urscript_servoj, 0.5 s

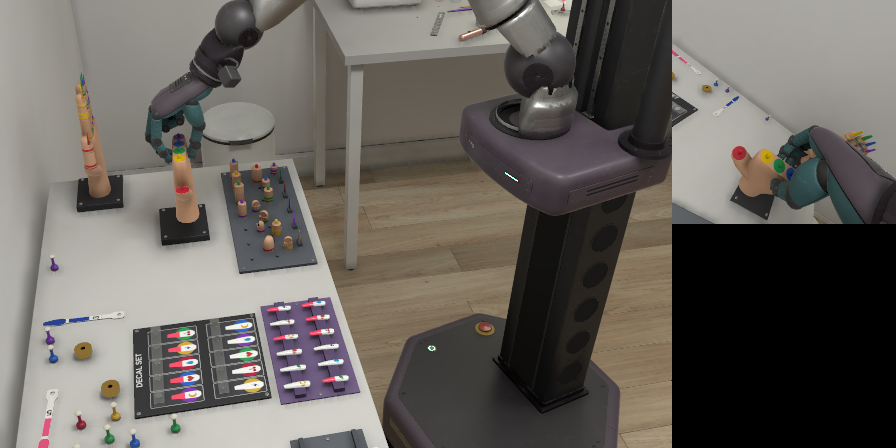R joints 40 39 27 90 -34 20 19, 632 -193 940, 0 0 -100, 97 -25 0, 21, tips 16 29 124, 23 65 125, 6 64 125, -10 42 56, -22 42 51. Torso joints 653. Base. Camera 923 954 1629, -37 -72 -58, -89 45 1
servoj([0.7068, 0.6743, 0.4761, 1.5672, -0.5862, 0.3478, 0.3283])
rq_move(200)
set_thumb([0.016, 0.029, 0.124])
set_index([0.023, 0.065, 0.125])
set_middle([0.006, 0.064, 0.125])
set_ring([-0.010, 0.042, 0.056])
set_little([-0.022, 0.042, 0.051])
set_torso([0.653])
set_base([0.000, 0.000, 0.0000])

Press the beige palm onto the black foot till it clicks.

servoj([0.8078, 0.7287, 0.5319, 1.5251, -0.5730, 0.3570, 0.2271])
rq_move(240)
set_thumb([0.017, 0.049, 0.118])
set_index([0.022, 0.056, 0.122])
set_middle([0.006, 0.054, 0.121])
